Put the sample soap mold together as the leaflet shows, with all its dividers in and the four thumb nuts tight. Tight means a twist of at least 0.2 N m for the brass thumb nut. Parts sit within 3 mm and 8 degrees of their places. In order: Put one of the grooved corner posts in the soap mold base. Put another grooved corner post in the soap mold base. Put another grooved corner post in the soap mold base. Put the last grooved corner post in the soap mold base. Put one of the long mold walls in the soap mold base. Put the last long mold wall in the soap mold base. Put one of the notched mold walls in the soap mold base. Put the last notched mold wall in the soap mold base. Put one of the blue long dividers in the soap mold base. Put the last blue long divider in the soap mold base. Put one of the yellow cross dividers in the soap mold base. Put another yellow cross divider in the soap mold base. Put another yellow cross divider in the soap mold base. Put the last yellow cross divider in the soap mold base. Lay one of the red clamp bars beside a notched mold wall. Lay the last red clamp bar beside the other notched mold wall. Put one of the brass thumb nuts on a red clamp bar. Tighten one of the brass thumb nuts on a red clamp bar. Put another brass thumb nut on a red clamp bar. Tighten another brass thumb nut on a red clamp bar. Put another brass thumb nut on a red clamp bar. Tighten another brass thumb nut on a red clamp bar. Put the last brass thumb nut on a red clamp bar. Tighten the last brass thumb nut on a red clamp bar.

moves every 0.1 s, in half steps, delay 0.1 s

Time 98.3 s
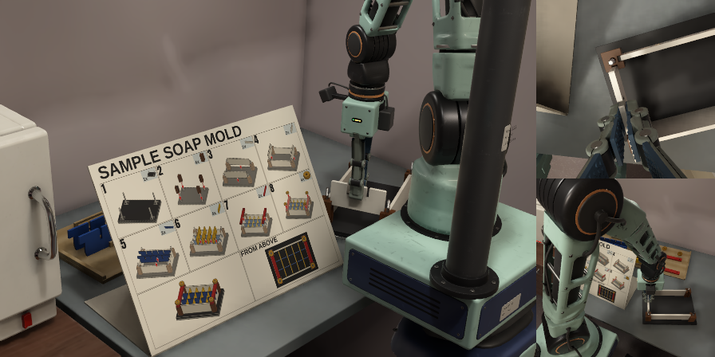C526 R547671600500600500539500592005e567526559

R500510500
R500510500
R500512500
R500512500
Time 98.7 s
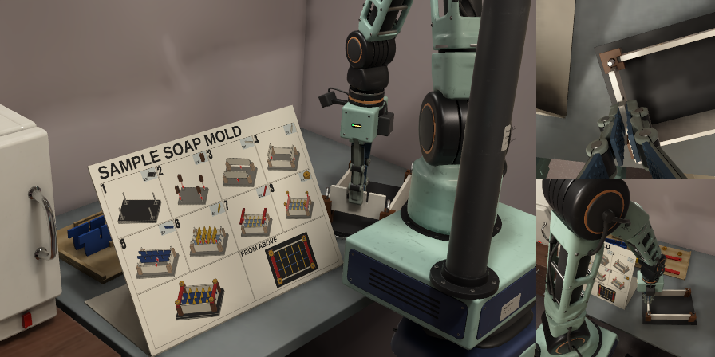C526 R547674600500600500539500592005e567527561

R500510500
R500510500
R500510500
R500510500
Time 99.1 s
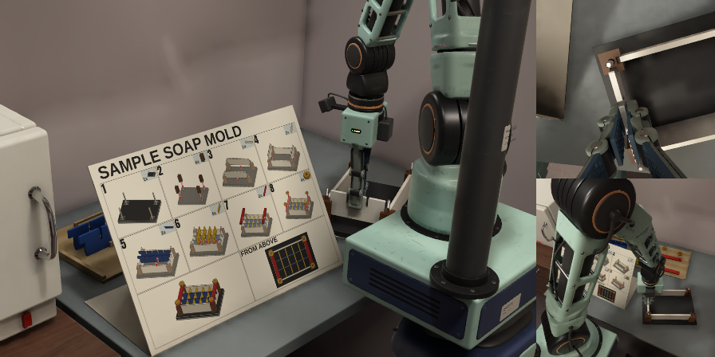C526 R547676600500600500539500592005e566529564

R500512500
R500512500
R500510500
R500510500
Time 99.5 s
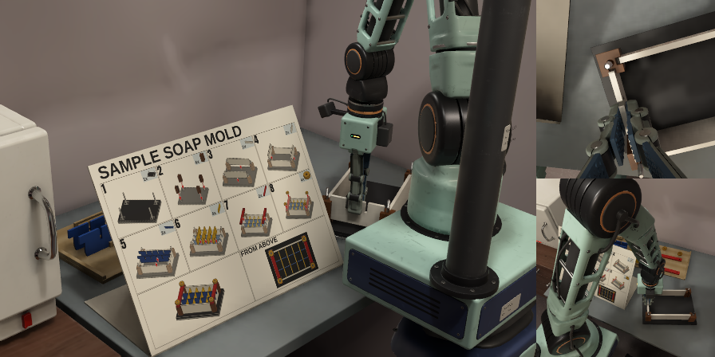C526 R547679600500600500539500592005e565530566

R500512500
R500512500
R500510500
R500506500
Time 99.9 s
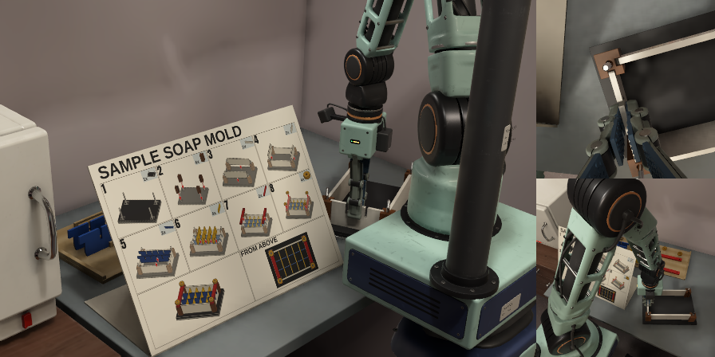C526 R547681600500600500539500592005e564531568

R500500500
hold
hold
hold
hold
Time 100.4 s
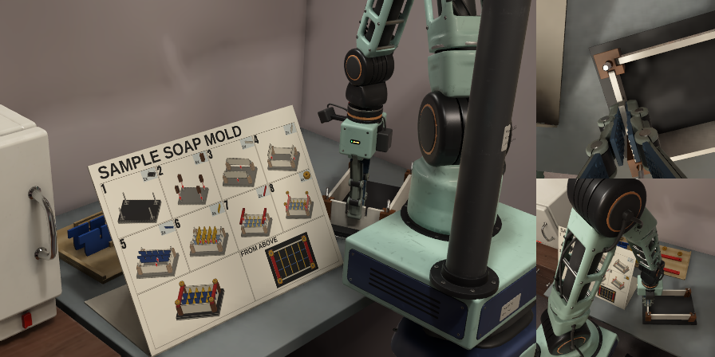C526 R547681600500600500539500592005e564531569

hold
R500500500500500500514
R500500500500500500510
hold
hold
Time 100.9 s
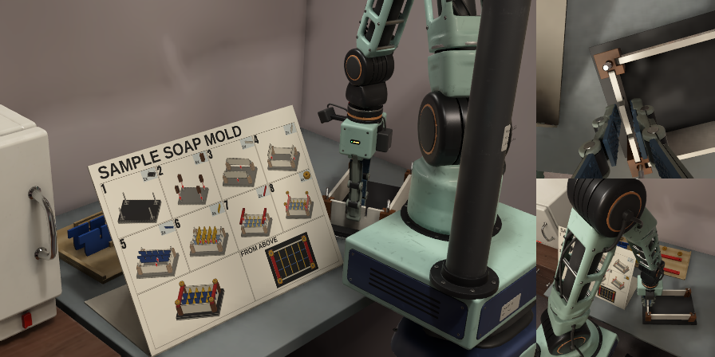C526 R547681600500600500539500592016e564531568

R500494500
R500480500
R500460500
R500436500
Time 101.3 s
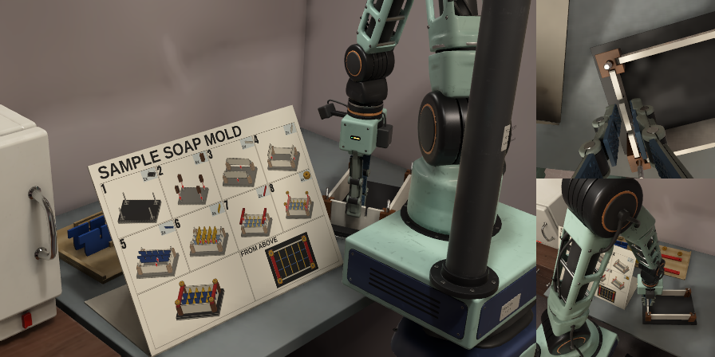C526 R547678600500600500539500592016e565530567

R499432502500498500503
R494454508
R483476523498492499500
R463492547498480499500
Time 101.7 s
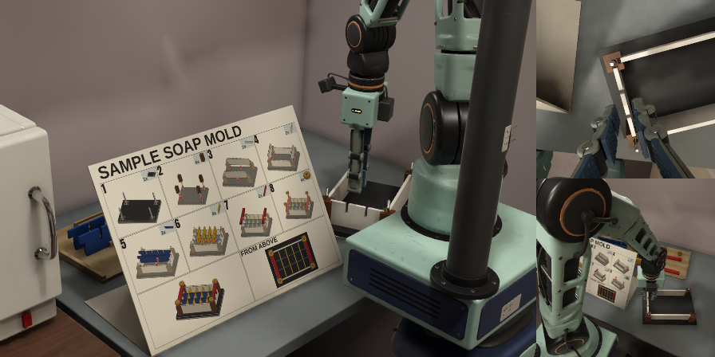C526 R546666601500600501538500593019e568525555

R443498566500470500500
R424502577500464500500
R413502581500462500500
R406502578500462500500
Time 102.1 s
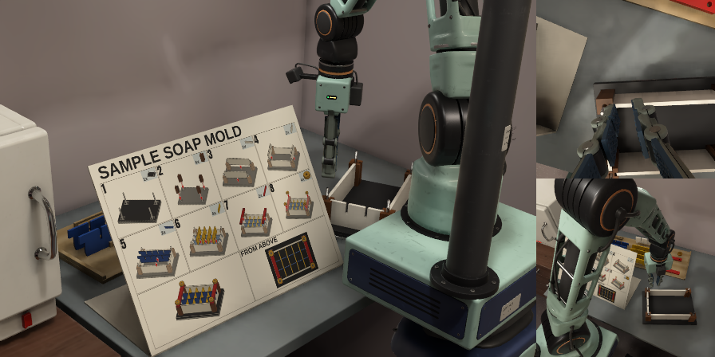C526 R532666616500600500515500599019e565529565

R401500570502460501500
R397500564502460501500
R394500556501460503500
R389500548501460503500
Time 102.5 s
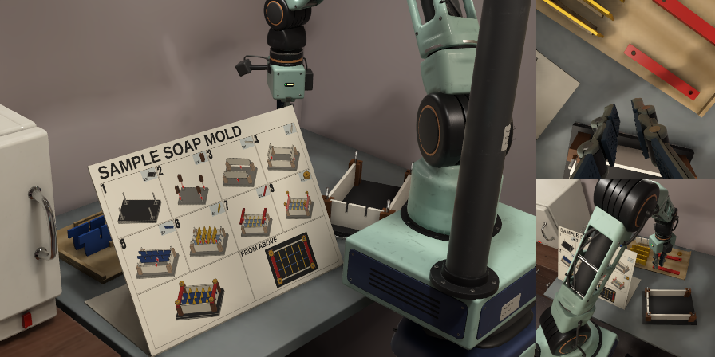C526 R510666631501600499484501599019e556539579

R386500540504460502500
R382500531504460502500
R381500524502460501500
R380502515501460503500
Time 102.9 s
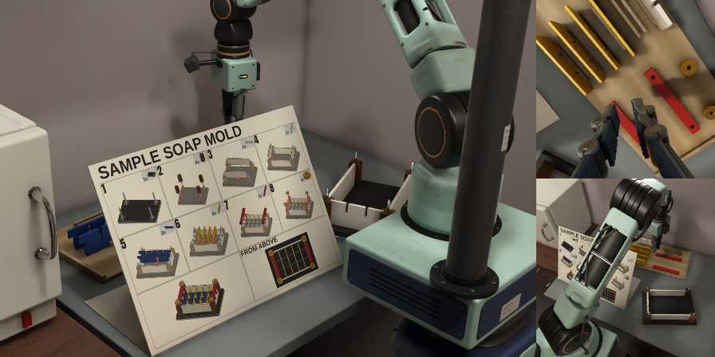C526 R484665639501600500455501589019e544552588

R379510508501462503500
R385526501504464502500
R401538495504468502500
R432538495502478501500
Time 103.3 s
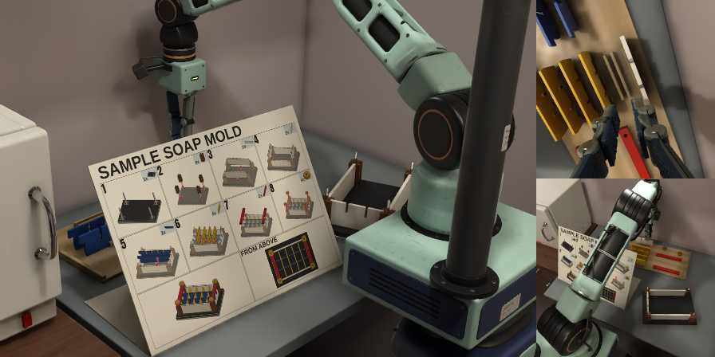C526 R459669640501600500431501573019e528569592

R461528497501486503500
R485512499
hold
hold
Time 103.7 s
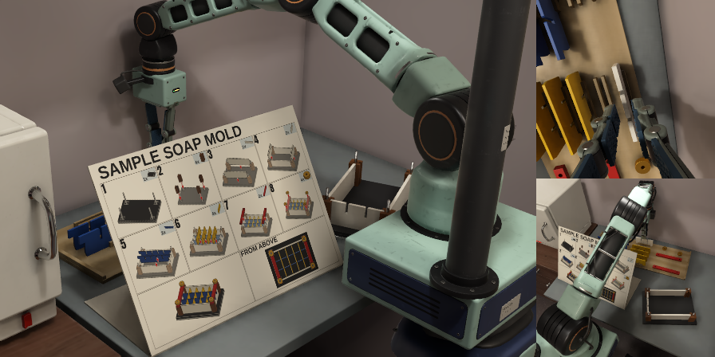C526 R451674639500600500425500566019e520578592

hold
R499508502
R499520502
R499534502
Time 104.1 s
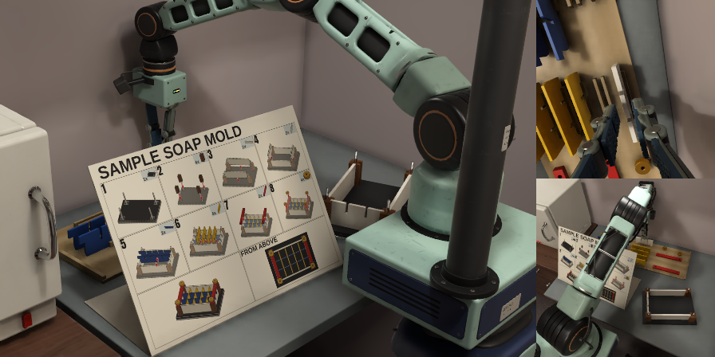C526 R451675639500600500425500567019e521578592

R500540500
R500536500
R500524500
R500512500
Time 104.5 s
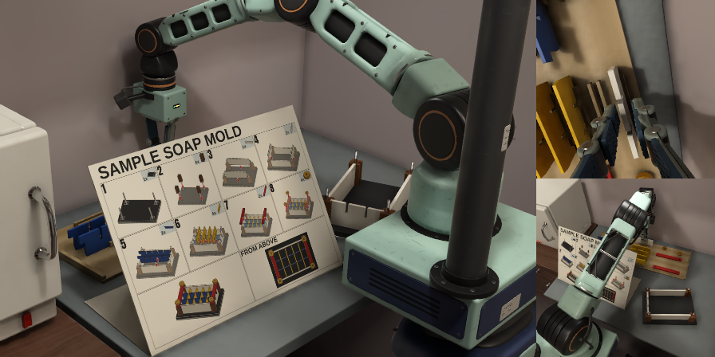C526 R451683640500600500425500567019e520582593

hold
hold
R500498500500500500481
hold
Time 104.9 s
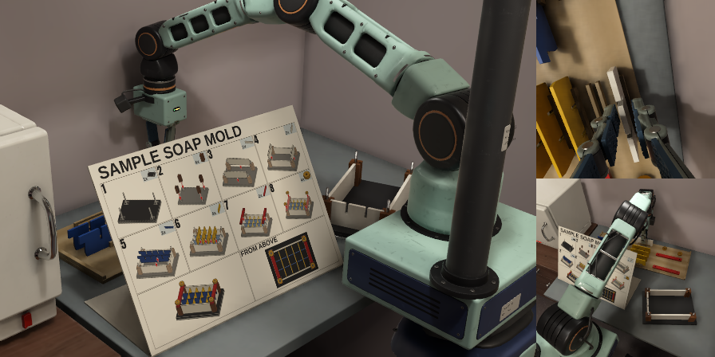C526 R451684639500600500425500567019e519583593

R500500500
hold
hold
hold
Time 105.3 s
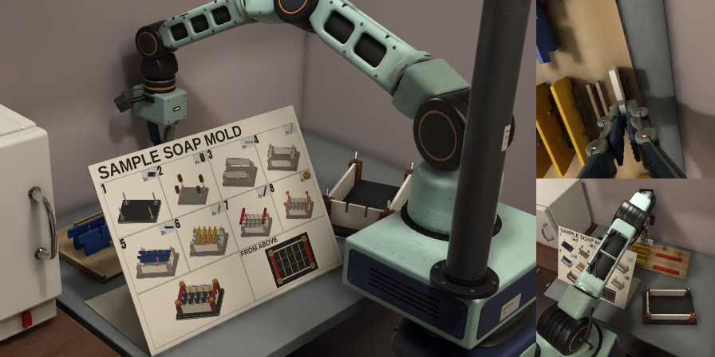C526 R451684639500600500425500567005e519583593

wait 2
R500484500
R499462502
R499434502
R502414501
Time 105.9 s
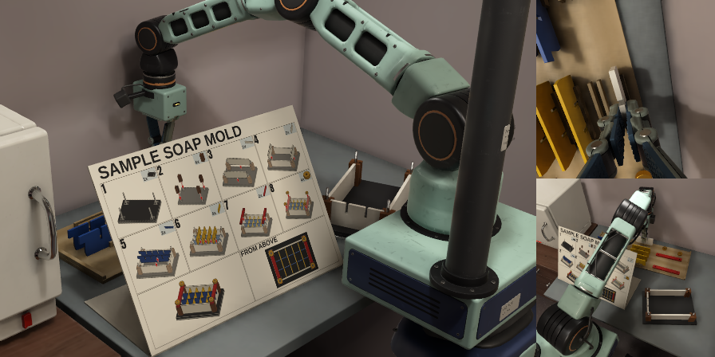C526 R451680640500600500425499567005e520581592

R518408500500504500500
R538412500500512500500
R568436501498522499500
R596464503498530499500e574428497
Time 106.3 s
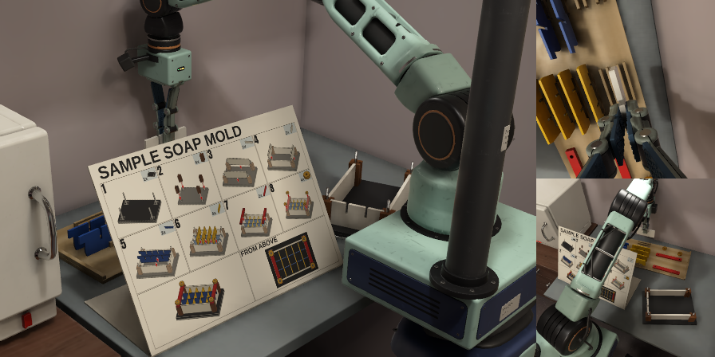C526 R455661640499600501428498570005e525568590

R616486503498536499500
R624496503500538500500
R624500503500538500500
R624498503498538499500
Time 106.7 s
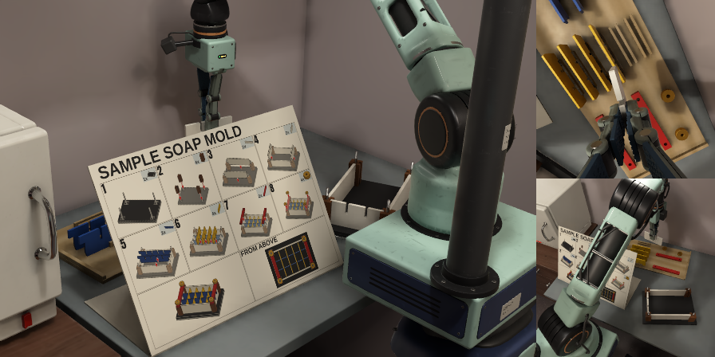C526 R479656641499600502448498586005e542552588

R624498505498538499500
R622500504499538497500
R624500503499538497500
R624500503500538500500
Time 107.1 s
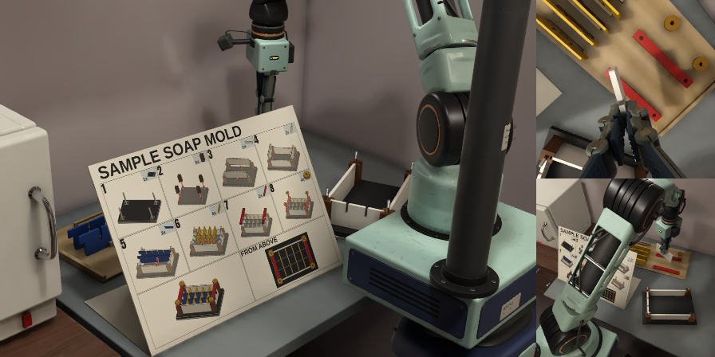C526 R507656642499600502476498597005e556542582

R624500503500538500500
R624500503501540498500
R624500505501540498500
R622500504499538497500
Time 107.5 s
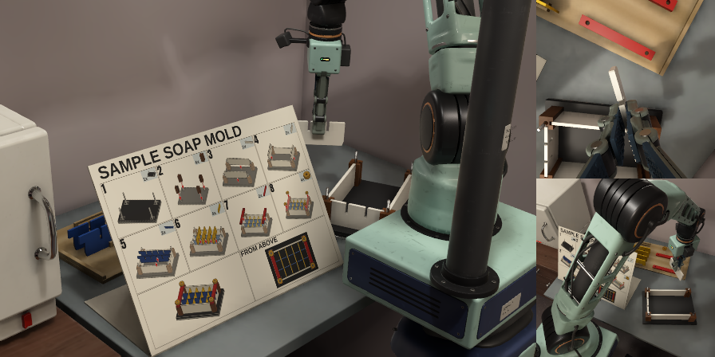C526 R534656643499600503506497600005e567536576

R616500503498534499500
R605500503500532500500
R576504503501524498500
R546512502501514498500
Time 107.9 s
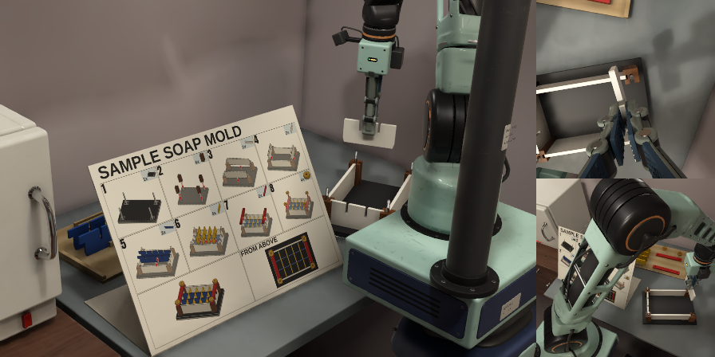C526 R560656644500600503532498595005e575533573

R520532500
R504550500
R500550500
R500534500
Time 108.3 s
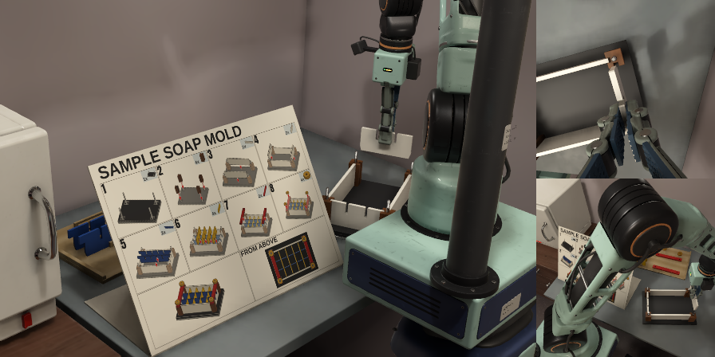C526 R566663644500600503538497592005e577536576

R500516500500502500500
hold
hold
hold
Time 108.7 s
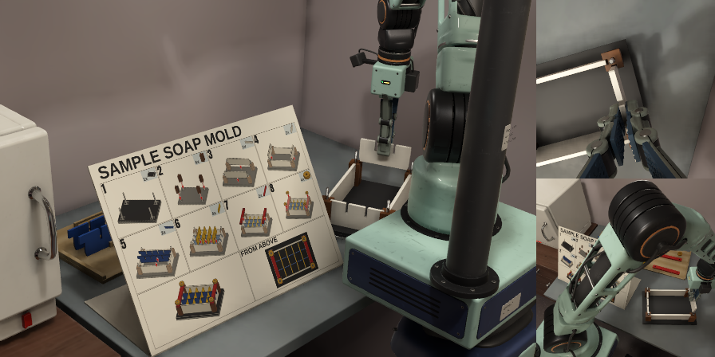C526 R566668644501600503539497592005e576538579

R500500500
R500504500
R501506498
R501508498
R500510500
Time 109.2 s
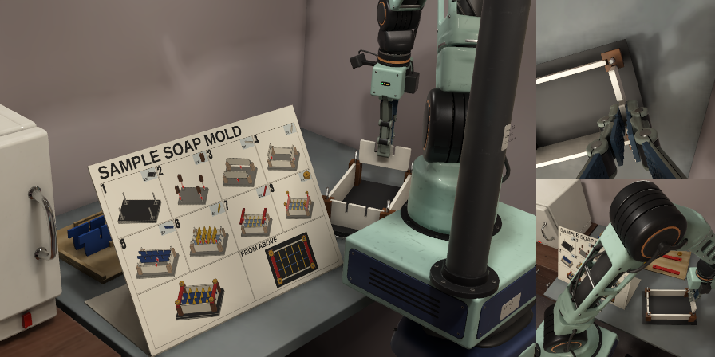C526 R566668644501600503539497592005e576538579

R498512499
R500512500
R500512500
R500510500
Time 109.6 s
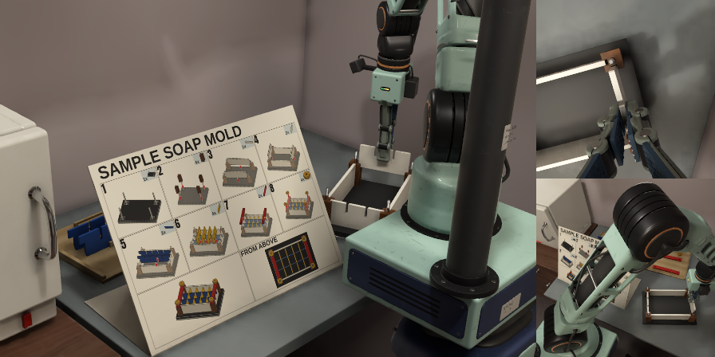C526 R566671644501600503539497592005e576539581

R500510500
R500510500
R500512500
R500512500
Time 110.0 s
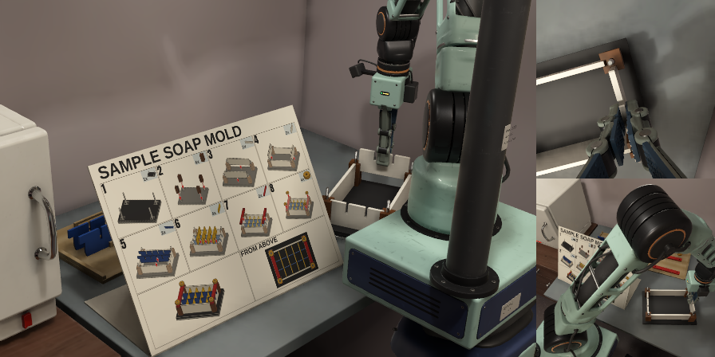C526 R566673644501600503539497592005e576540582

R500510500
R500510500
R500512500
R500512500
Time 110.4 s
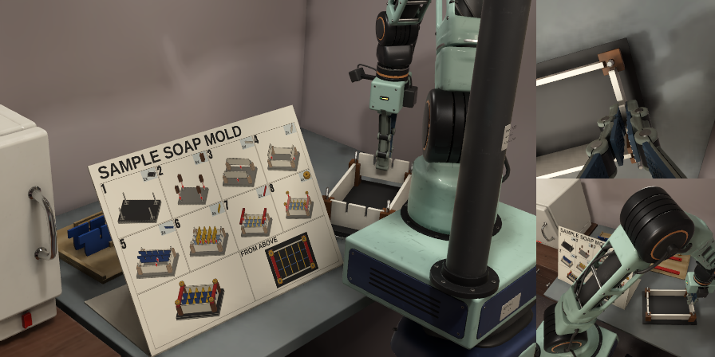C526 R566676644501600503539497592005e576541584

R500510500
R500510500
R500510500
R500512500
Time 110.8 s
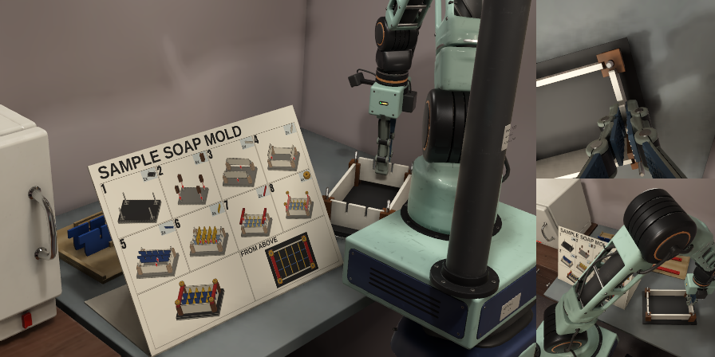C526 R566679644501600503539497592005e576542585

R500512500
R500510500
R500510500
R500508500
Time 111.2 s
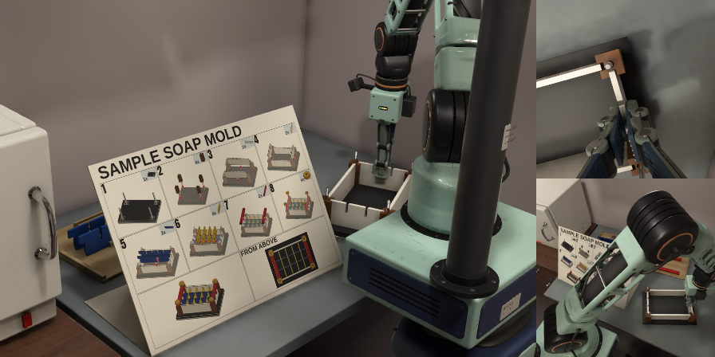C526 R566681644501600502539497592005e576544586

R500506500
R500500500
hold
hold
hold
